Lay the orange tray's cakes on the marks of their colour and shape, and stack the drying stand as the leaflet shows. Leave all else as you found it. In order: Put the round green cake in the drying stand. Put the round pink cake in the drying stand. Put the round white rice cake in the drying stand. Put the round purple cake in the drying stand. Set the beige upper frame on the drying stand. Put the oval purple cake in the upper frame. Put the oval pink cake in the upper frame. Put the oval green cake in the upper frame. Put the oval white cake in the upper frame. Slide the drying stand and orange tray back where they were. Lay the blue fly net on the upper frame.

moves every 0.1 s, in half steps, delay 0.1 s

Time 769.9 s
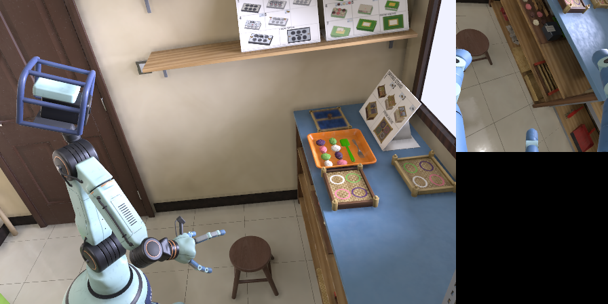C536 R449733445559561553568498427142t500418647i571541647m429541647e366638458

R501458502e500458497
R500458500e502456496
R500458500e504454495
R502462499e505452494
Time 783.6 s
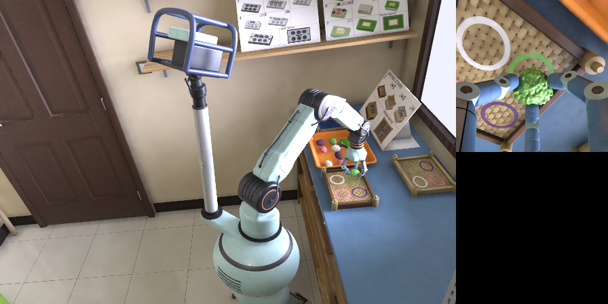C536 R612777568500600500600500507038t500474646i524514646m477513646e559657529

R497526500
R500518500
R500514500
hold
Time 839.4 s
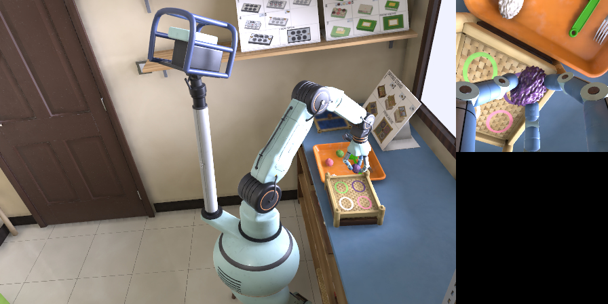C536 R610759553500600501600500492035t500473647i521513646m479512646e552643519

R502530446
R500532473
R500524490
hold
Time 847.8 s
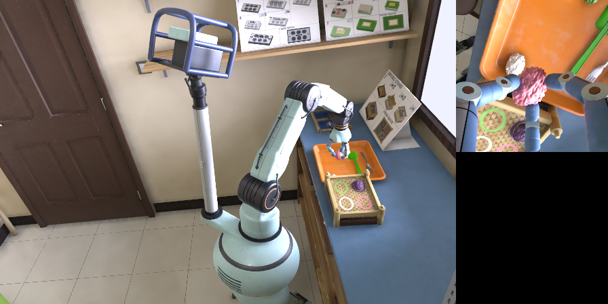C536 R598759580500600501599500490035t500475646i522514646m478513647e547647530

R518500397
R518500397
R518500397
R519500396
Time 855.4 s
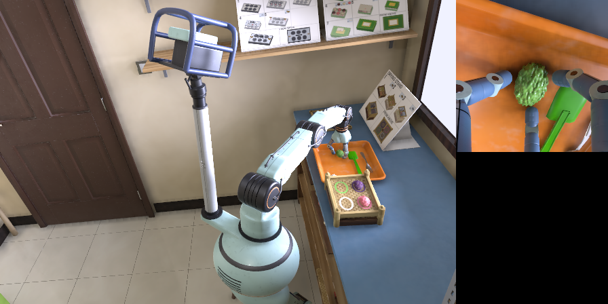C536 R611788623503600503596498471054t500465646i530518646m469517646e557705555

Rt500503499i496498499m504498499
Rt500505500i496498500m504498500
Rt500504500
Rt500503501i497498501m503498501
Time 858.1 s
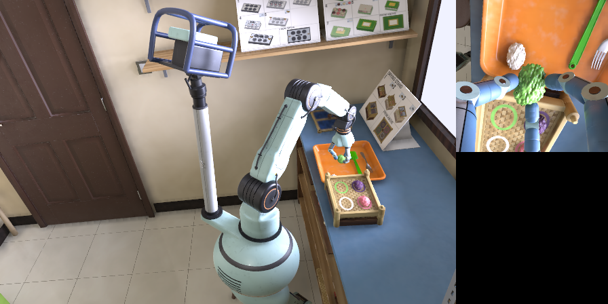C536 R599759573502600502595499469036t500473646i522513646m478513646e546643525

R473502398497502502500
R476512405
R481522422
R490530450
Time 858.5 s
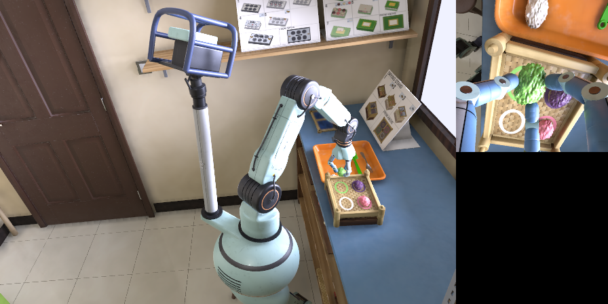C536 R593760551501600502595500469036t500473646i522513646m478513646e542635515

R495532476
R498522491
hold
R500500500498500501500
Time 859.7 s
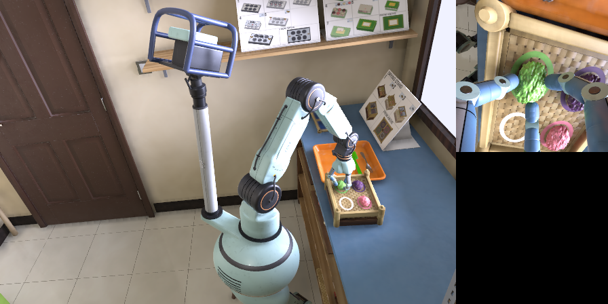C536 R591771543500600500595500469036t500474646i522513646m478513646e547639516

hold
R500502500499502498500
hold
R500502500500500500500
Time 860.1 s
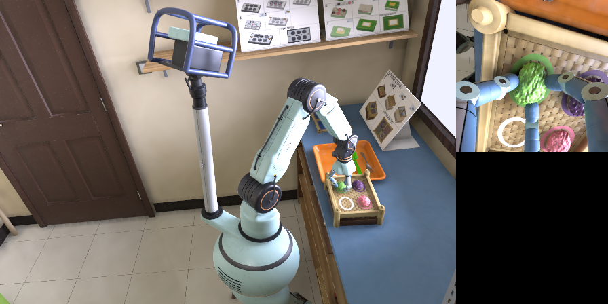C536 R591773543500600500595500468035t500474646i522513646m478513646e548639517

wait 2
Rm502499500
Rt500499500i501500500m499500500
Rt500495500i505502501m495503501
Rt500492500i508504501m492504501
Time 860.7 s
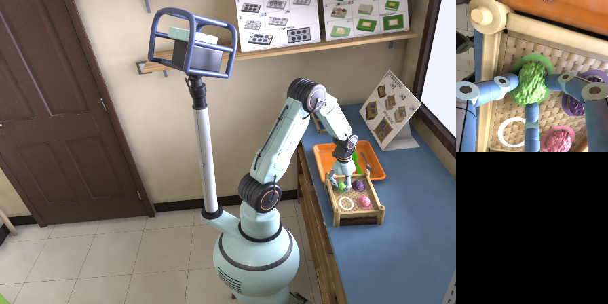C536 R591773543500600500595500468037t500473646i522513646m477513646e548639517

Rt500492500i508504501m493504501
Rt500496500
Rm497502500
Ri501501500m497502500
hold
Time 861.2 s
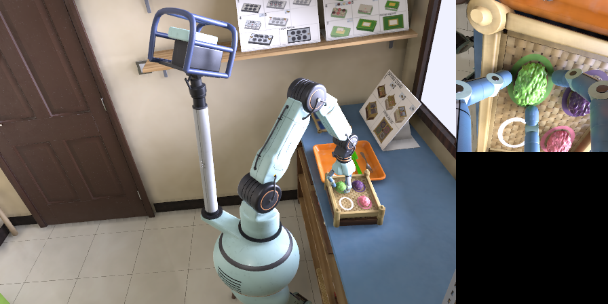C536 R591773543500600500595500468053t500465646i530517647m470517647e548639517

Rm499501500
hold
R500496500
R500490500
R500472503m501500500
R500454507500502500500
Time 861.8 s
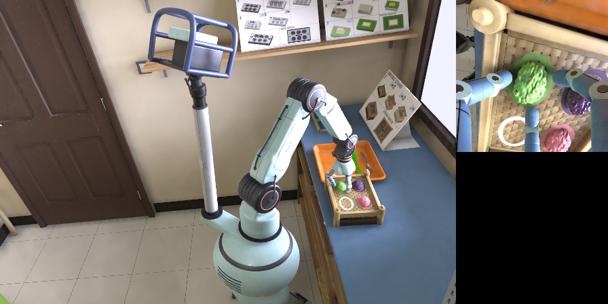C536 R591772543500600500595500468054t500465646i530518647m469518647e548639516

R500448520500508500500
R498458531500518500500
R500472533500528500500
R500486530500534500500
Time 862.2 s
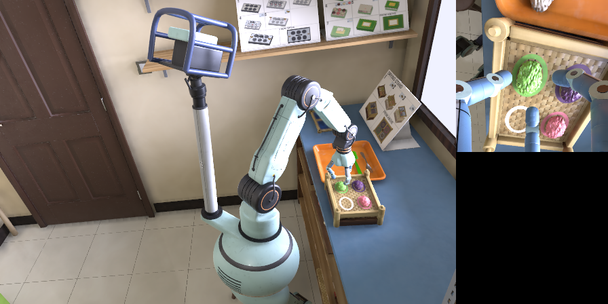C536 R591762547501600500592499462054t500465646i530518647m470518647e543635515

R502496529501538502500
R500500530501538502500
R500502530500538500500
R499504528500536500500
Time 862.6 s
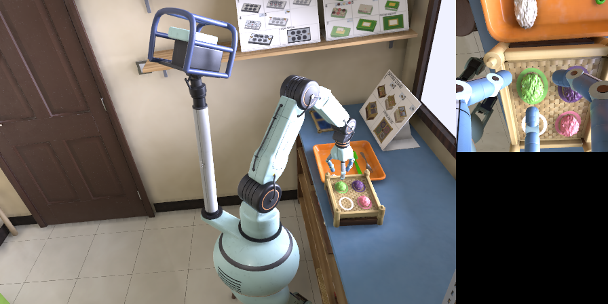C536 R591761554500600500579500438054t500465646i530518647m470518647e542636517

R500506527500538500500
R500504527500536500500
R500504530502536499500
R500506530502538499500
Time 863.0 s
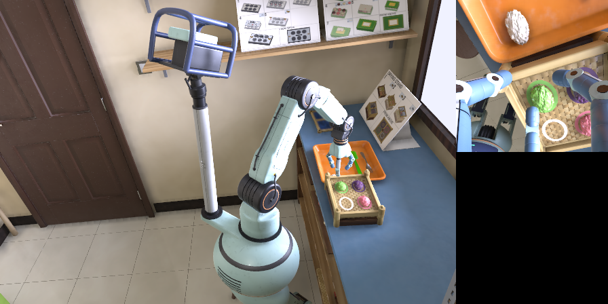C536 R591762560500600499559499419054t500465646i530518647m470518647e543638520

R499508528501538502500
R500508527501536502500
R502510526500538500500
R500512527502538499500
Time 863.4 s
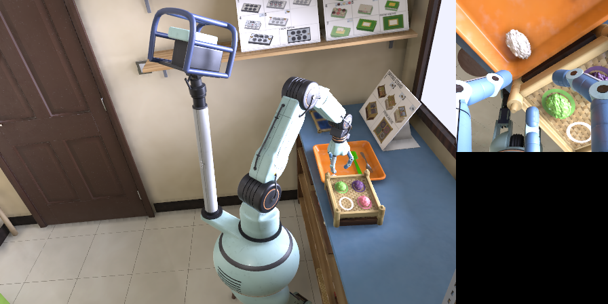C536 R591763566500600500534500406054t500465646i530518647m470518647e544641524

R498518524502538499500
R500522523500536500500
R500544527500522500500
R501566532
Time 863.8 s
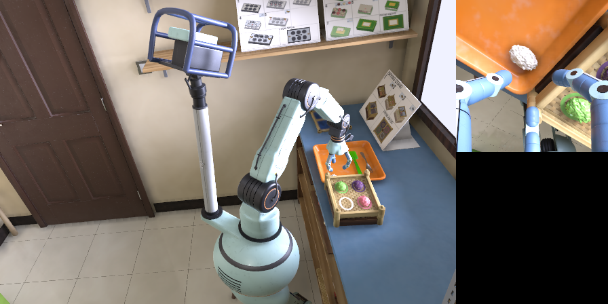C536 R591767571500600500506500400054t500465646i530518647m470518647e546644528

R501564524
R501548512
R500526503
hold
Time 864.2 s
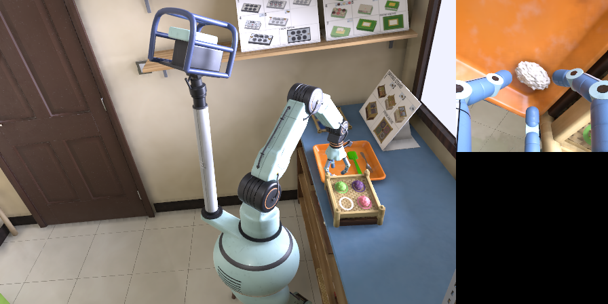C536 R592779576500600500503500400054t500465646i530518647m470518647e550653534

hold
R498514501
R498528504
R498532504
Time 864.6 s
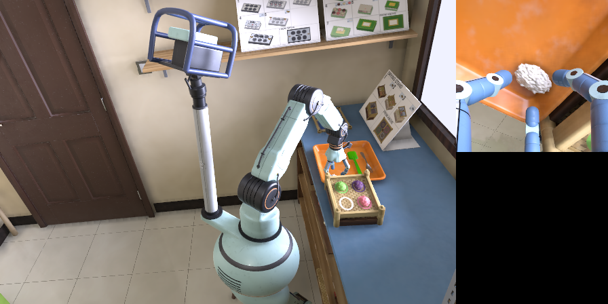C536 R592781576500600500503500400054t500465646i530518647m470518647e551654535

R498528501
R500522500
R500516500
R500508500
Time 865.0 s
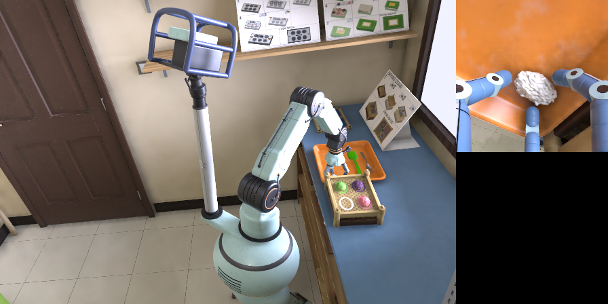C536 R591787577500600500503500400054t500465646i530518647m470518647e552658537

hold
R500500500
hold
Rt500505500i495497500m505497500
Rt500501500i497498500m502498500
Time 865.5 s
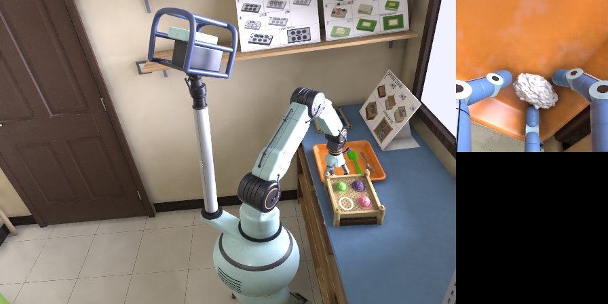C536 R591788577500600500503500400054t500465646i530518647m470518646e553658537

Rt500503500i496497499m504497499
Rt500503500i496498499m504498499
Rt500503499i496498499
Rt500504500i496498500m503498500
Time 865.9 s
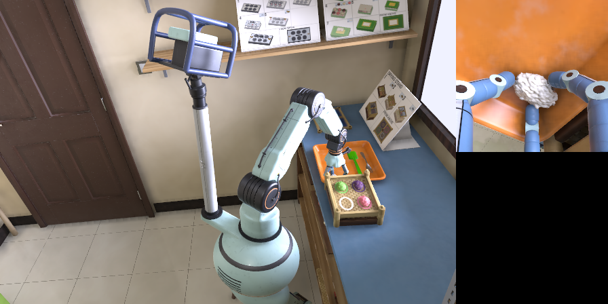C536 R591788577500600500503500400044t500470646i526515646m474515646e553658537

Rt500504501m503498501
Rt500504501i497498501
Rt500501500i499500500m501500500
Rt500504498i495497498m505497498
Rt500505498i494497498
hold
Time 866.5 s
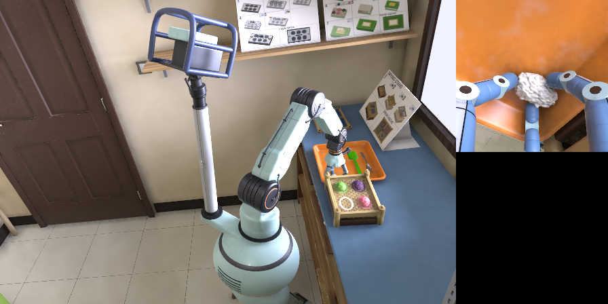C536 R591788577500600500503500400038t500473646i523513646m476514646e553658537

hold
R500482500m504498499
R500462500
R500440500
R500424497
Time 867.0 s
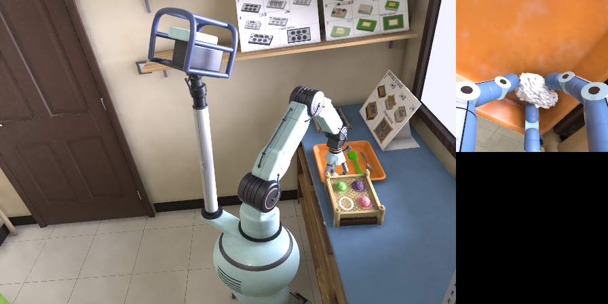C536 R591784577501600500503500400036t500474646i522513646m477513646e551656536

R498408491
R498402481
R498422451
R498448421500498503500
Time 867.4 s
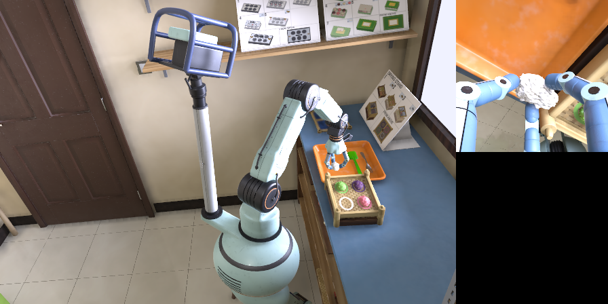C536 R591766575501600500503500400036t500475646i522513646m477513646e545645529

R497474402
R496494398500496500500
R496500395
R496502391497496500500
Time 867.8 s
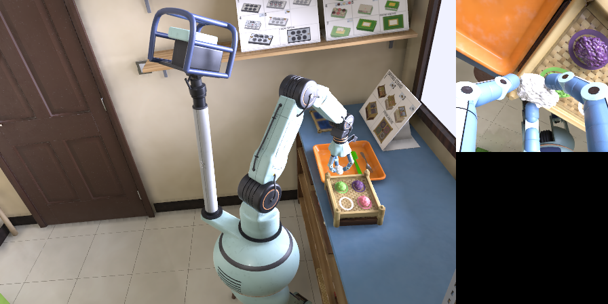C536 R590759556500600501505501400035t500475646i522513646m477513646e541635517

R495502394
R496502395498498501500
R496510405498498501500
R497522422
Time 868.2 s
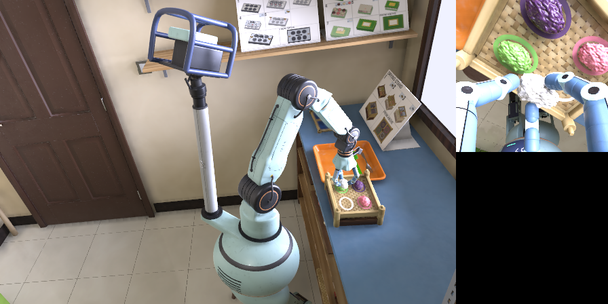C536 R589759533500600501507501400035t500475646i522513646m477513646e539630507

R497530450497498500500
R499532476
R501522492
R500508497500500500500
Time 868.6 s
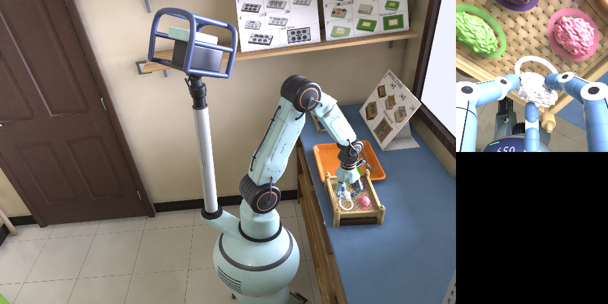C536 R589765521500600500508500400035t500475646i522513646m477513646e542631504

hold
hold
R500512503
R500526503
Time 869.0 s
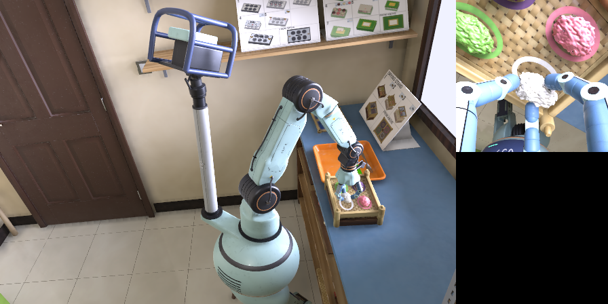C536 R589766520500600500508500400035t500475646i522513646m478513646e542631504

R500530500
R499526498
R500520500
R500514500
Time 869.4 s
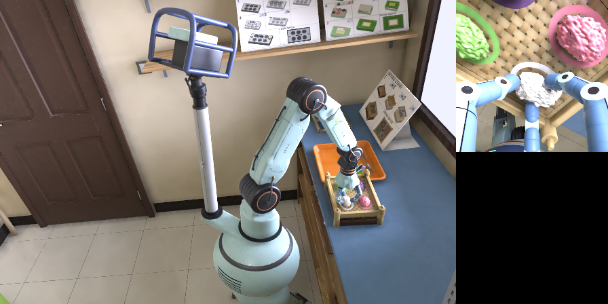C536 R589771521500600500508500400035t500475646i522513646m478513646e546634506

R500506500
R500502500
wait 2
Rt500501500i498498499
Rt500497500i501500500m499501500
Rt500494500i505503500m496503500
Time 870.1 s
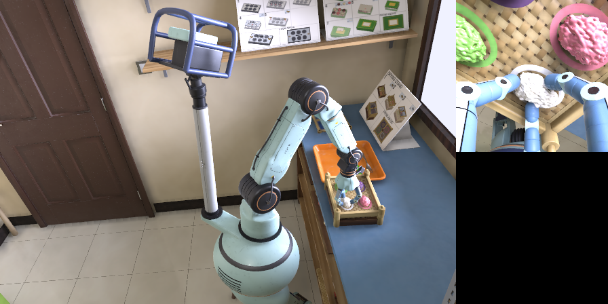C536 R589773521500600500508500400035t500475646i522513646m478513646e548635506

Rt500493500i506504500m494503500
Ri506504500m495503500
Ri503502500
hold
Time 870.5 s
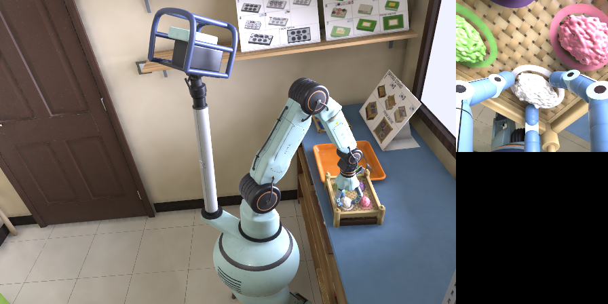C536 R589773521500600500508500400048t500468646i528516646m472516646e548635506

hold
R500498500
R500496500
R500482500
R500458497
R502444486502496499500
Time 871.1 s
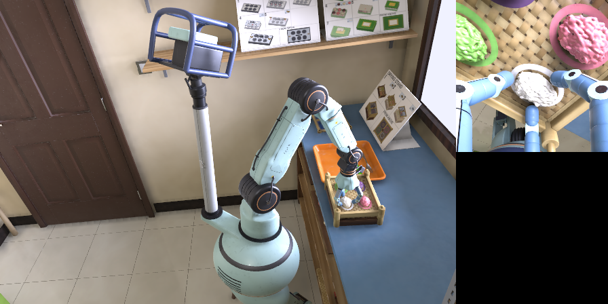C536 R589771521500600500508500400049t500467646i528517646m471516646e546634506

R508442471503490498500
R512454463509482496500
R511472462512474493500
R511488462514470492500
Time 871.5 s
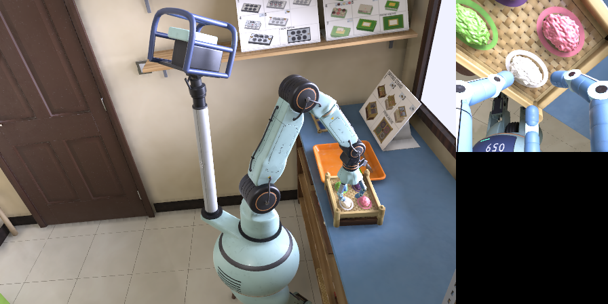C536 R590760516502600504516504401049t500467646i528517646m471516646e538628500

R511496462516468491500
R513498460516468491500
R513500460514466489500
R512502459514466489500
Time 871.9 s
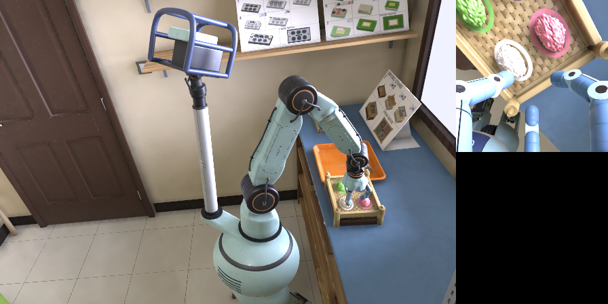C536 R593758508506598517538513409049t500467646i528517646m471516646e537626494

R512502459516466491500
R513502460516466491500
R511502462516468491500
R511506462516468491500
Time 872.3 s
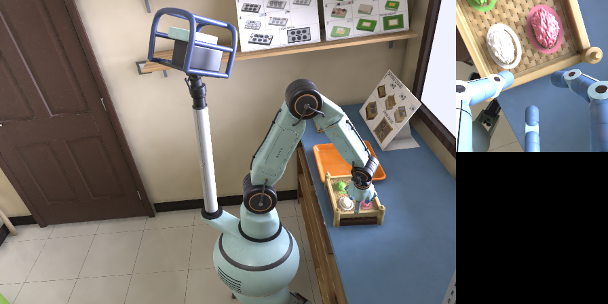C536 R595758500507595530560520423049t500467646i528517646m471516646e541628488

R511510462516468491500
R514518462513468490500
R514532465511470492500
R512552479509480496500
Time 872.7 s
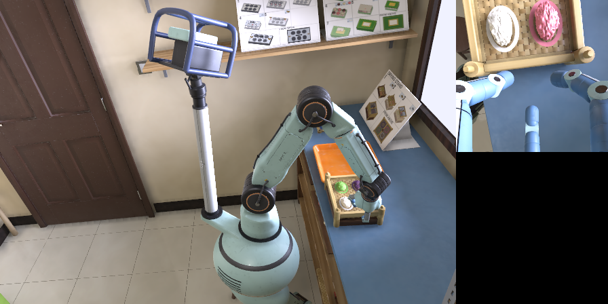C536 R598760492505590542578523442049t500467646i528517646m471516646e549631480

R509572496506492498500
R505574506502498499500
R502560509
R500534507
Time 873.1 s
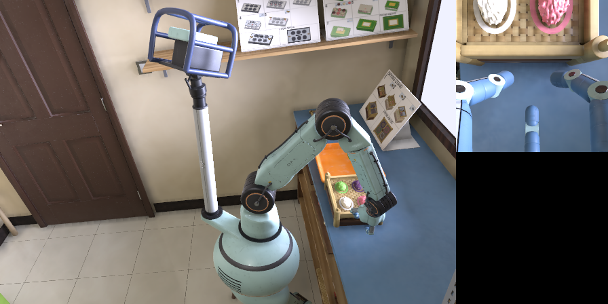C536 R600774490502588547584524451049t500467646i528517646m471516646e561641476

R500514503
hold
hold
R500512500t500504500i496498500m504498500
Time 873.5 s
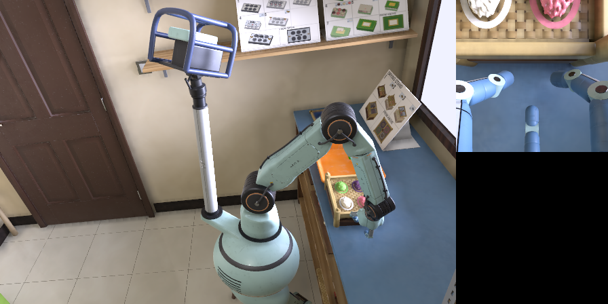C536 R600778491503588547584524451049t500467646i528517646m471516646e564644476

R500524500
R500528503t500504500i496498500
R501526504t500504500i496498500m504498500
R500520507t500504500i497498500m504498500
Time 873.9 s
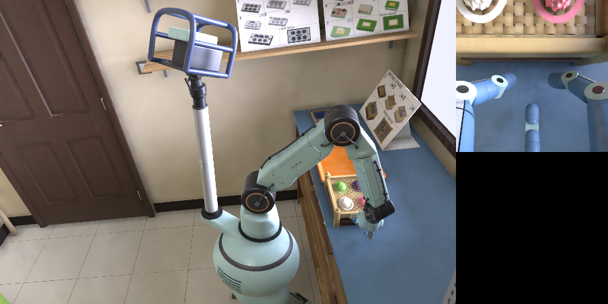C536 R600783491503588547584524451042t500471646i525515646m475515646e567647475

R501512512t500504500i497498500
R499508516t500502499i497498499m503498499
R500504517t500509497i488493495m511493495
R500502517t500503500i496497499m504498499
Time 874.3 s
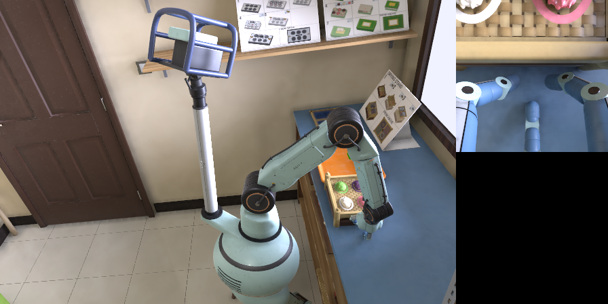C536 R600786493503588547584524451034t500475646i521513646m478513646e569649476

R502500516t500507498i491495497m509495497
R502500519t500496502i506503503m495503503
R501500522
R501500524t500493503i508504503
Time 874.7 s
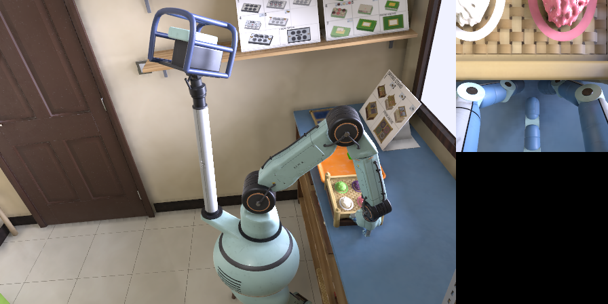C536 R600786497503588547584523451018t500482644i513509644m486509644e570649479

R500500527t500493502i507503502
R502500529t500493503
R502500529t500493502i506501502
R502500529
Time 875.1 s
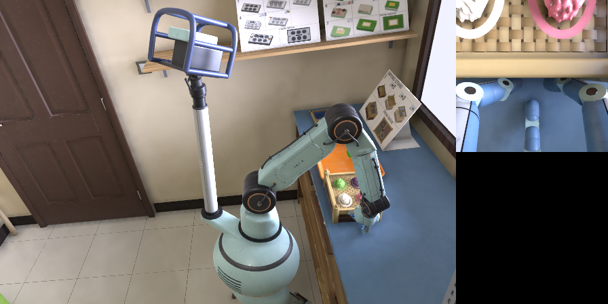C536 R600786502503588547584523450030t500478646i520513646m480512646e569649482

R502500526
R502500526t500497501i503500501
R502500526
R502500523t500498501i502499500
